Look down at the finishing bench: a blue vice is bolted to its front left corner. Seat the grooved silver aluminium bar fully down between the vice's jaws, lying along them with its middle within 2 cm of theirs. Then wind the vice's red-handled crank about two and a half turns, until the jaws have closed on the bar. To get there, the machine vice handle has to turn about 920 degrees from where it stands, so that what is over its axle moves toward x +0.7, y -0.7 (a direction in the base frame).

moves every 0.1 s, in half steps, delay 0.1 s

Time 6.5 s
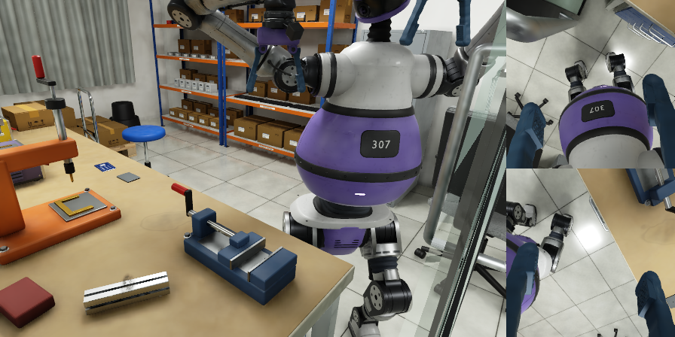C522 R515529434500600500400500494100e459482491 L590503419500600500400500494100e662463451

hold
R500506500 L500506500
R500520500e500518500 L500520500e500518500
R500536500e500536500 L500536500e500536500
R500544500e500544500 L500544500e500544500
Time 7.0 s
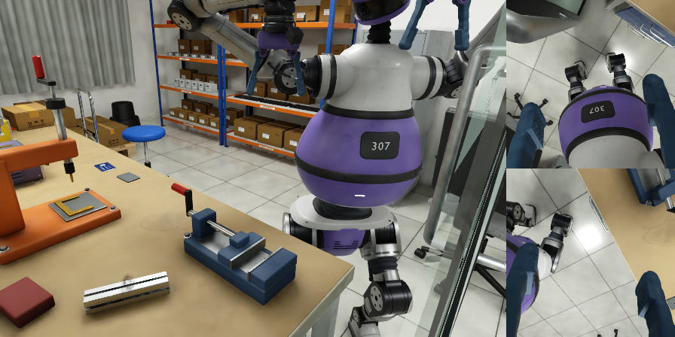C522 R515532434500600500400500494100e459483491 L590506419500600500400500494100e662464451

R500544500e498544499 L500544500e501542498
R500538500e500540500 L500538500e500540500
R500524500e503528502 L500524500e496530502
hold
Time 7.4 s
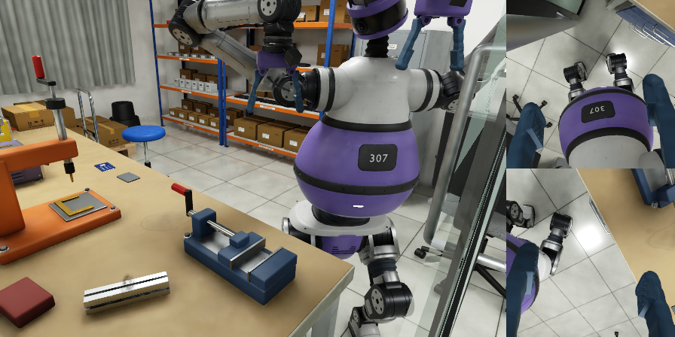C522 R515541434500600500400500494100e459493491 L590515419500600500400500494100e662474451

hold
hold
hold
hold
R488506486500506500500
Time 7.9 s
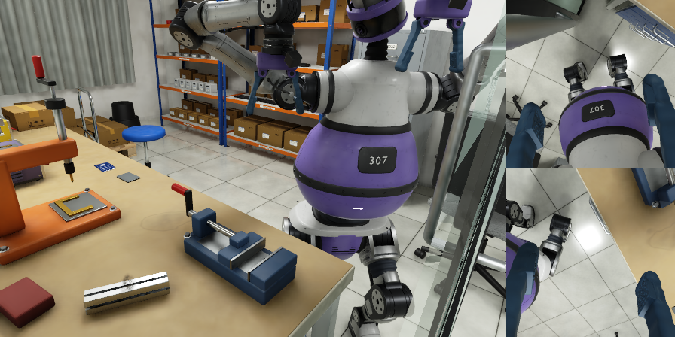C522 R515541434500600500400500494100e459494491 L590515419500600500400500494100e662475451

R475514470499516502500
R461524451497524500500
R451530438496530502500
R444532431496534502500
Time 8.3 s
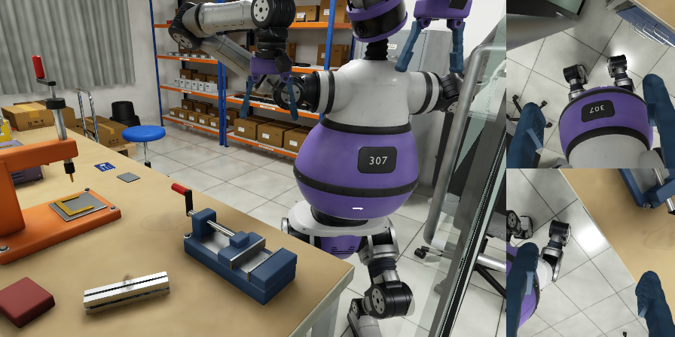C522 R510544428500600499400500505100e459495490 L590515419500600500400500494100e662475451

R441534427495536504494
R440536426495538504500
R438536425495538504492
R438534425495538504500
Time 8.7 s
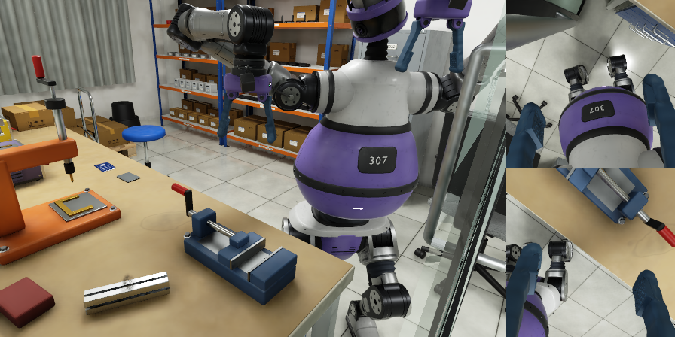C522 R497552412497600497405498531094e459496484 L590515419500600500400500494100e662475451

R438534425495538504496
R439536423495538504500
R439536423495536504495
R438534425495536504500
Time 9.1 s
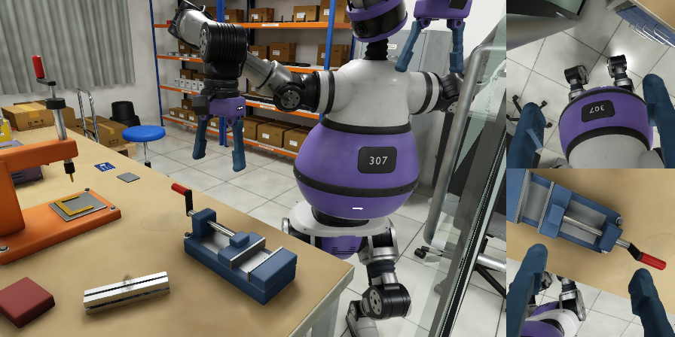C522 R483559396494600496418497557085e463495474 L590515419500600500400500494100e662475451

R440536426493538503496
R443544428493538503500
R448552431495538504495
R454566441495538504500
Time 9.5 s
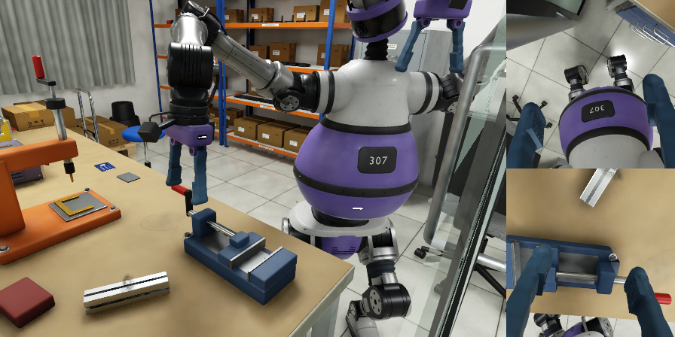C522 R470568380491600495437498578076e467497461 L590515419500600500400500494100e662475451

R463578449493536503500
R474584464493530503500
R483582478496524502500
R494566488
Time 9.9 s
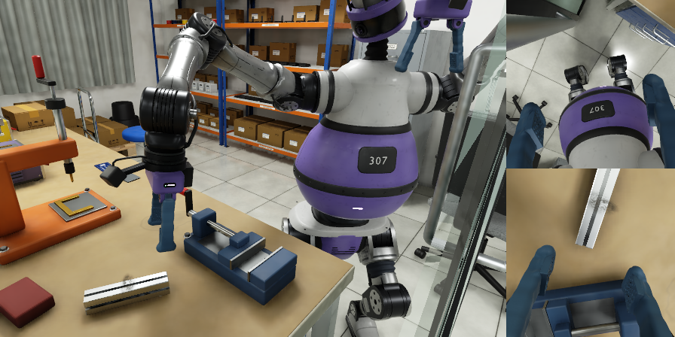C522 R462584370488599495460499591071e471504448 L590515419500600500400500494100e662475451

R499546494497504500500
R501522498
hold
R500500500
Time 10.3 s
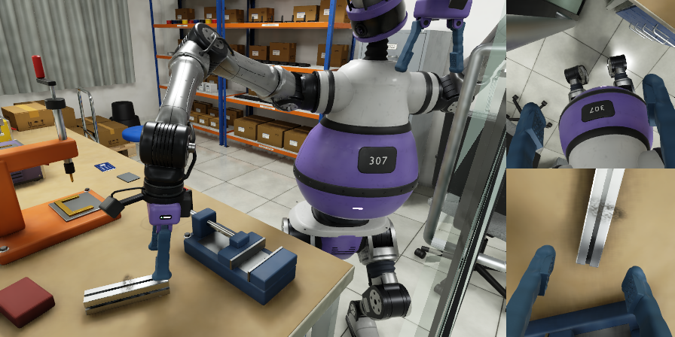C522 R461595368487599495465500594071e472509445 L590515419500600500400500494100e662475451

hold
R500504500500500500492
R500514500500498500500
R500528500500496500483
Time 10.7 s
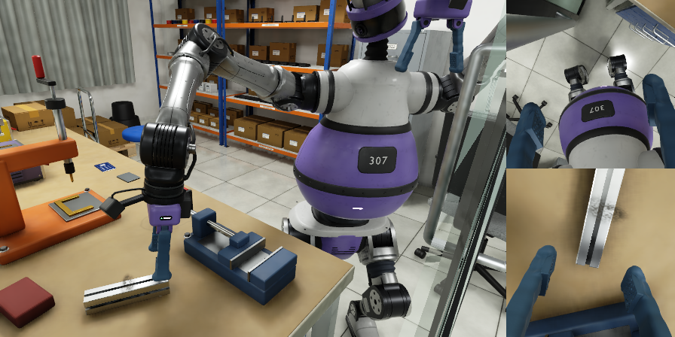C522 R461595368487599495465500594064e472509445 L590515419500600500400500494100e662475451

R500544500
R499552502501498498500
R500544500
R498532499
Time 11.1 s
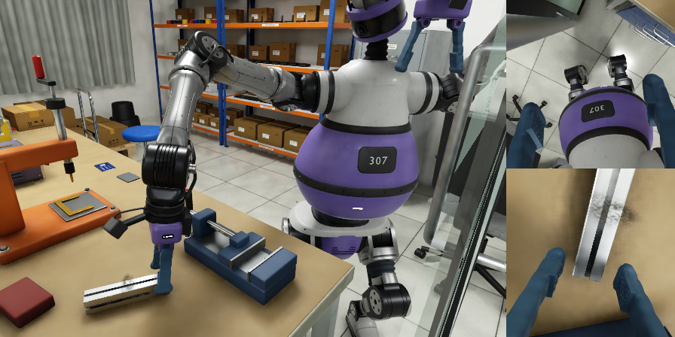C522 R460606368488599495463500593052e472514442 L590515419500600500400500494100e662475451

R500520500
R500510500
R500504500
hold
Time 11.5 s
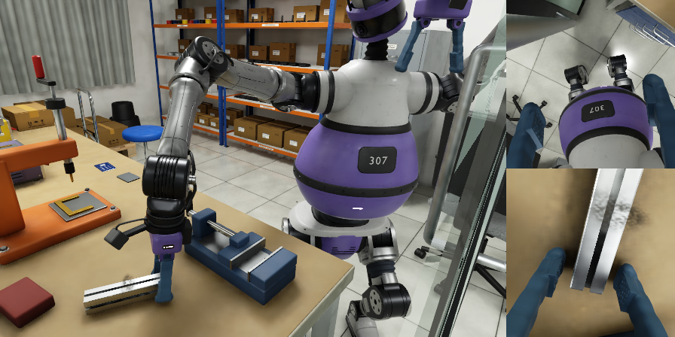C522 R460609368488599495463500593052e472516441 L590515419500600500400500494100e662475451

R500500500500500500460
R500500500500500500460
R500500500500500500460
R500500500500500500464
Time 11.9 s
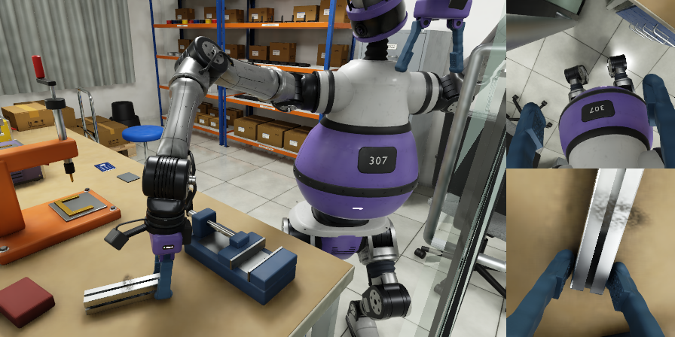C522 R460609368488599495463500593029e472516441 L590515419500600500400500494100e662475451

hold
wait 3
R504480501
R509458504500498500500
R515434506499494502500
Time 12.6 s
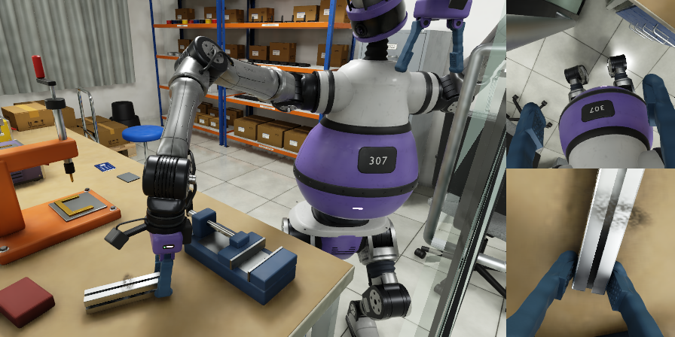C522 R461608368488599495463500593029e472515441 L590515419500600500400500494100e662476451

R521418508500490503500
R536414511502486501500
R552422517500482500500
R567440523500480500500
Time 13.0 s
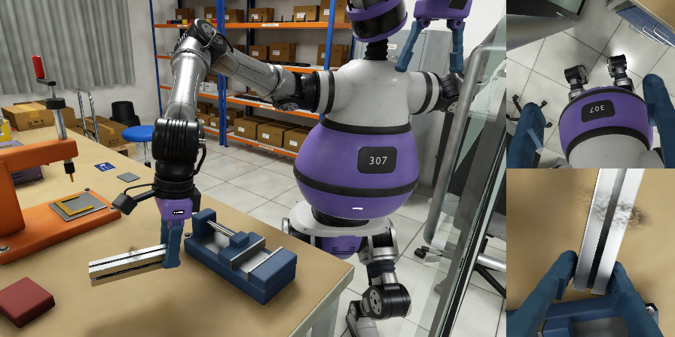C522 R466591370488599494456500590029e472505447 L590515419500600500400500494100e662476451

R580456529500478500500
R589474531500478500500
R593486531501480498500
R595492532503480500500e507486505
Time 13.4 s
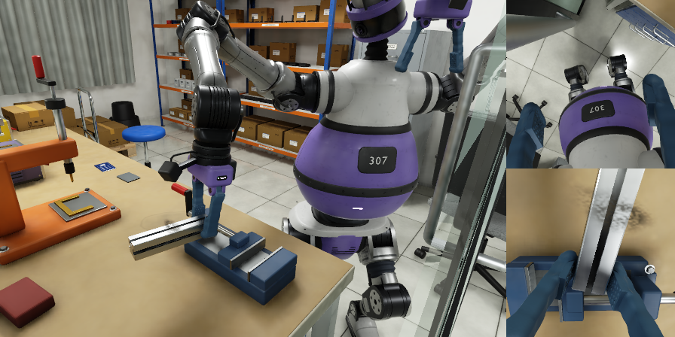C522 R483581376488599491443500582029e473496453 L590515419500600500400500494100e662476451

R593492531500480500500e500496503
R587494532500482500500e497502500
R582494529501482498500e501504496
R564494523501486498500e506500495
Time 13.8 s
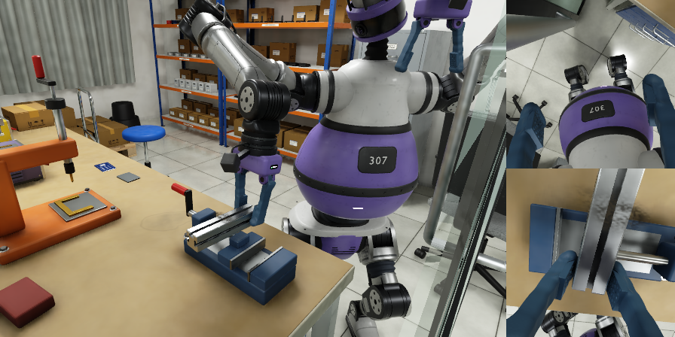C522 R503580383489599490431500572029e474494454 L590515419500600500400500494100e662475451

R544496514500490500500
R523496506
R508498503
hold
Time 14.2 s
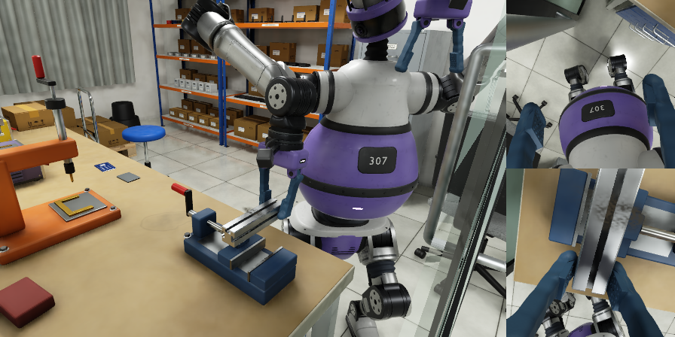C522 R513579387490599490426499567029e476494453 L590515419500600500400500494100e662476451

hold
R504514505
R509530511497500500500
R512546514e496516488
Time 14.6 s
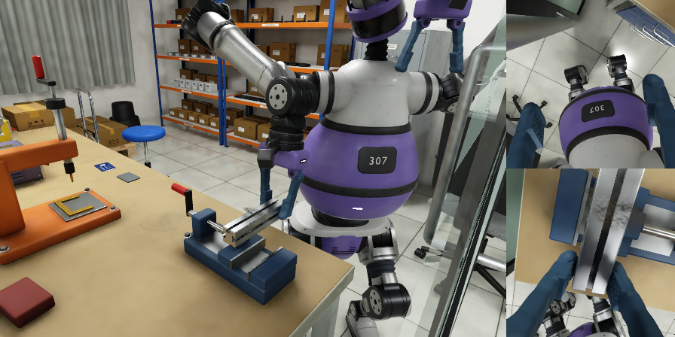C522 R514580387491599490426500567029e476494452 L590515419500600500400500494100e662476451

R512554514e487532484
R507550510e493530483
R504540505e496520488
R502530501e501512488
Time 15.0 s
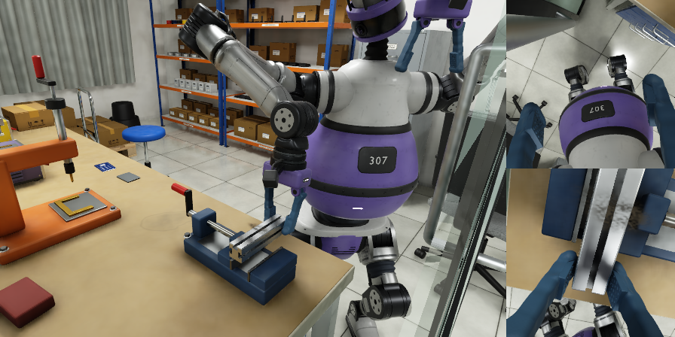C522 R516591390491599489426500567029e474499449 L590515419500600500400500494100e662475451

R502528501e502508490
R500526500e504508491
R500524500e504508491
R500518500
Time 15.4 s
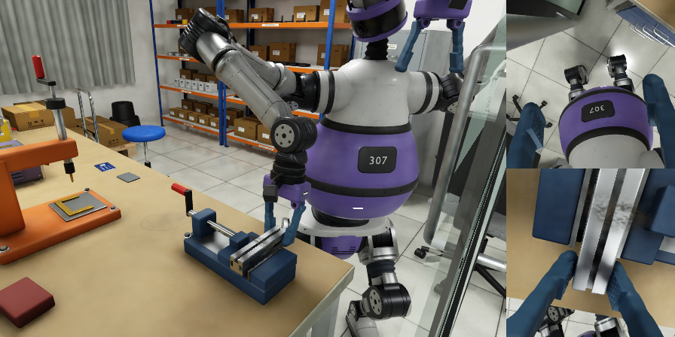C522 R516598390491599489426500567029e475502446 L590515419500600500400500494100e662476451

R499510502
R500504500 L500500500
hold
hold
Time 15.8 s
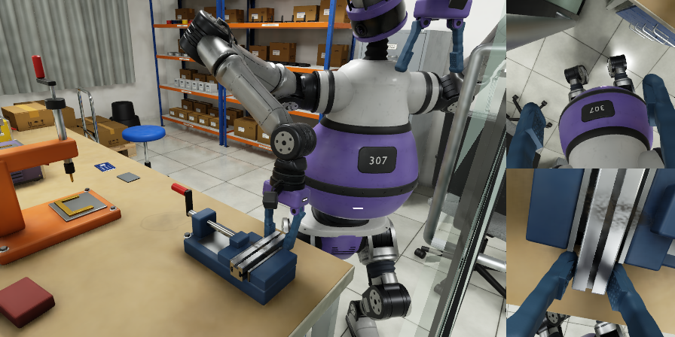C522 R516600390490599489426500567029e475502445 L590515419500600500400500494100e662475451

R500502500500500500521
hold
hold
hold
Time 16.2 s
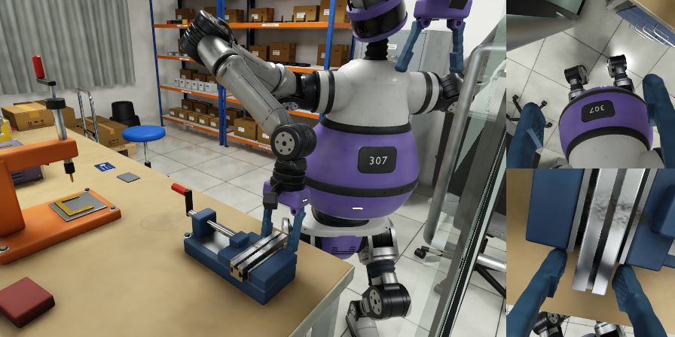C522 R516600390490599489426500567050e475502445 L590515419500600500400500494100e662475451

R500496500
R500478500
R500456500500502500500
R496434502500518497500
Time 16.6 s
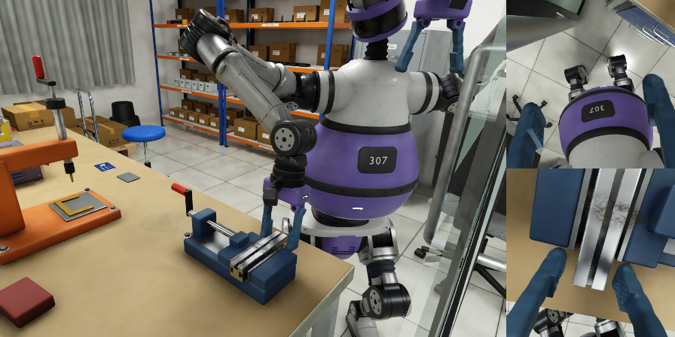C522 R516596390490599489426500567050e475501447 L590515419500600500400500494100e662475451

R489422505501536496500
R471426514501548496500
R451438524501556496497
R434460534502560494500
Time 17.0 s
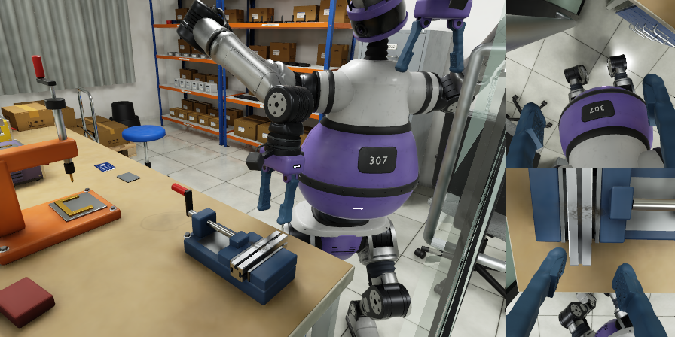C522 R512581392491599492448502585050e472496454 L590515419500600500400500494100e662475451

R424478539502560494500
R419488538501558496500
R419490538501558496500
R418490540501560496500
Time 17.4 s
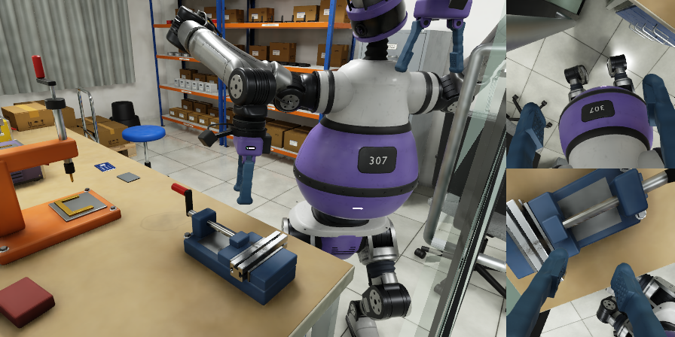C522 R495576400493600496490504599047e462498468 L590515419500600500400500494100e662476451

R418490540501560496500e458546566
R418492540502560497500
R418494540502560497500
R419498538502558497500
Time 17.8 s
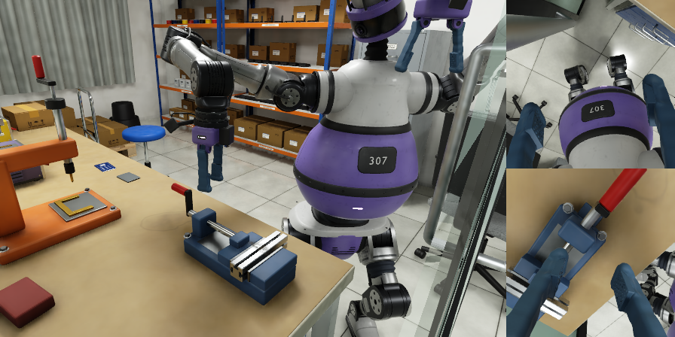C522 R478574409497600498535503594047e453508483 L590515419500600500400500494100e662476451

R423500536502554497500e488518555
R436502531501540498500e500492542
R452502523500524500500
R474502513
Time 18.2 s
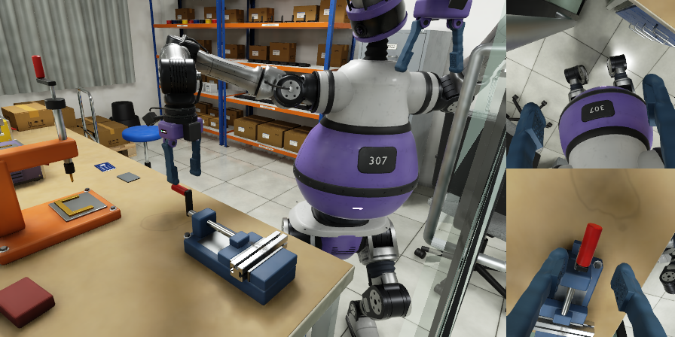C522 R463574416500600499565501576047e450513495 L590515419500600500400500494100e662476451

R489500505502502501500
hold
hold
R500516500500500500488
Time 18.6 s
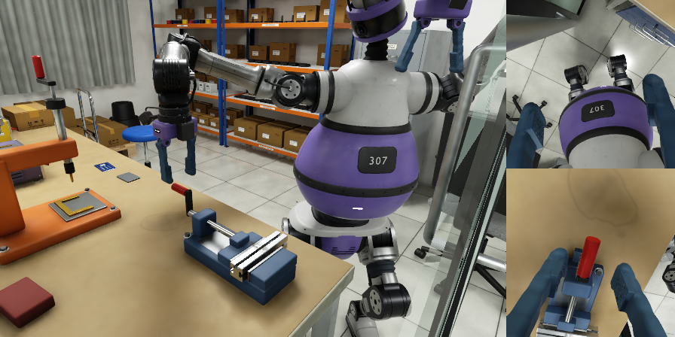C522 R461575417500600500567500574047e450512497 L590515419500600500400500494100e662476451

R501534498500500500480
R500540497
R496534495500500500475
R481518479
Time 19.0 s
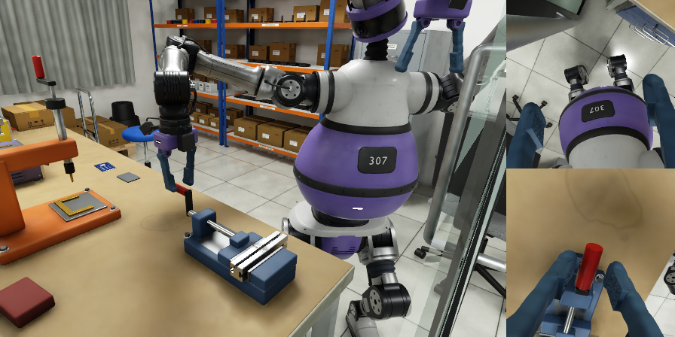C522 R461581417500600500567500574022e450514496 L590515419500600500400500494100e662476451

R466506461
R459510454
R462522456e493554465
R468534465
